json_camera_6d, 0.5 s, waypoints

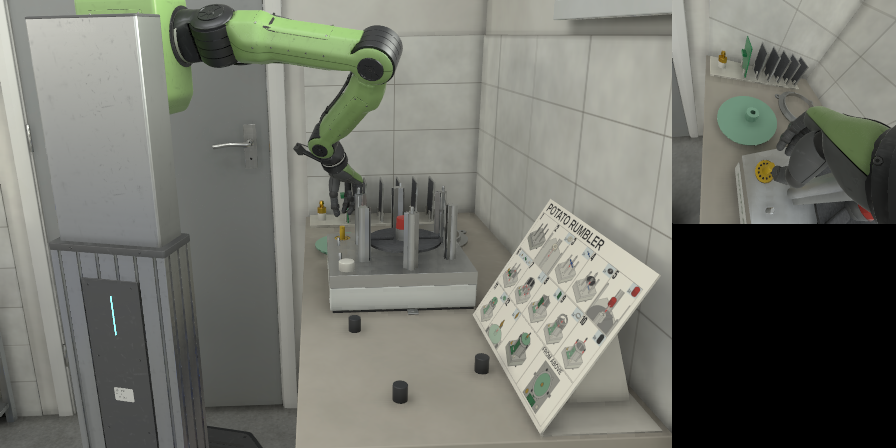R 16 -36 1576, -6 95 29, 63 -19 75, 24, tips 15 27 124, 24 66 125, 6 67 125, -10 40 66. Base. Camera 1360, -2 -95 -30
{"arm": {"position": [0.016, -0.036, 1.576], "rotation": [-0.774, -0.228, 0.590, 0.630, -0.192, 0.752], "gripper": 0.024, "thumb": [0.015, 0.027, 0.124], "index": [0.024, 0.066, 0.125], "middle": [0.006, 0.067, 0.125], "ring": [-0.010, 0.040, 0.066]}, "base": [0.000, 0.000, 0.000]}

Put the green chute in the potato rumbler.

{"arm": {"position": [0.031, -0.039, 1.586], "rotation": [-0.802, -0.195, 0.565, 0.597, -0.217, 0.773], "gripper": 0.035, "thumb": [0.015, 0.021, 0.124], "index": [0.024, 0.072, 0.125], "middle": [0.006, 0.073, 0.125], "ring": [-0.010, 0.040, 0.066]}, "base": [0.000, 0.000, 0.000]}
